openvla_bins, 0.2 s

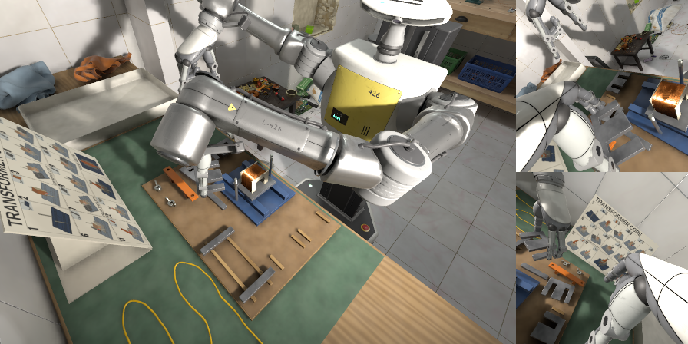R -159 -230 685, -3 68 74, -76 46 -45, 72, tips 9 -9 133, 16 111 135, 7 47 80, -11 43 71. L -133 6 605, -2 68 73, 27 71 -65, 89, tips 10 2 134, 25 -103 136, 7 -103 135, -11 -47 60. Base. Camera 602, 3 -67 -74

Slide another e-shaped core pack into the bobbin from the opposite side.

128 128 128 128 128 128 175 128 128 128 128 128 128 128 128 128 128 128 128 135 117 135 128 149 148 183 128 128 128 128 128 128 128 128 128 128 128 128 128 128 128
